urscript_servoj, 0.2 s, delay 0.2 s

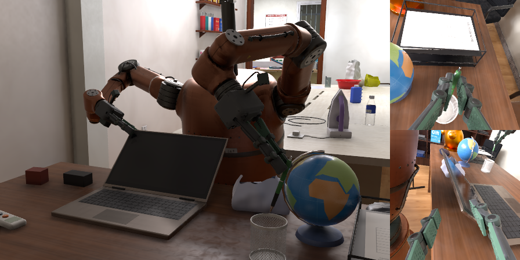R joints 102 145 -124 135 -19 59 -135, 334 -288 162, 26 89 -38, 89 -8 44, 60. L joints 131 47 -124 56 -87 90 -82, 782 362 234, 18 67 -72, 97 -26 0, 11. Torso joints 221. Camera 1645 552 476, -89 -40 -19, -41 91 0
servoj([1.7872, 2.5344, -2.1575, 2.3645, -0.3272, 1.0250, -2.3600]) # right
rq_move(144) # right
servoj([2.2846, 0.8171, -2.1683, 0.9732, -1.5124, 1.5742, -1.4272]) # left
rq_move(235) # left
set_torso([0.221])

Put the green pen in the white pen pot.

servoj([2.2522, 0.8112, -2.1694, 1.0088, -1.5204, 1.5469, -1.3726]) # left
rq_move(254) # left
